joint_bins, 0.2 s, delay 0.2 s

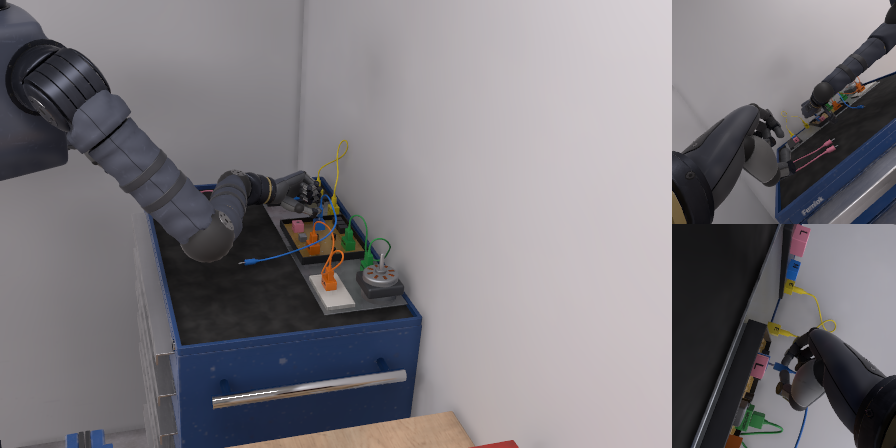R joints 30 29 -56 87 -36 -61 16, 643 -247 59, 53 -76 -38, 84 54 8, 0, tips 15 35 106, 19 55 109, 7 45 63, -10 44 56, -22 42 51. L joints -30 36 -8 129 101 -22 -76, 367 114 123, 50 -55 -67, -45 50 -74, 8, tips 17 -30 106, 18 -64 108, 6 -43 74, -10 -40 66, -21 -39 60. Torso joints 895. Base. Camera -522 -1375 841, 65 61 -45, 70 -71 6

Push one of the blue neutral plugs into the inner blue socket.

128 128 128 128 128 128 128 0 128 128 128 128 128 128 128 128 128 128 128 128 128 128 128 128 128 128 128 128 128 128 24 128 128 128 128 128 128 128 128 128 128 128 128 128 128 128 128 128 128 128
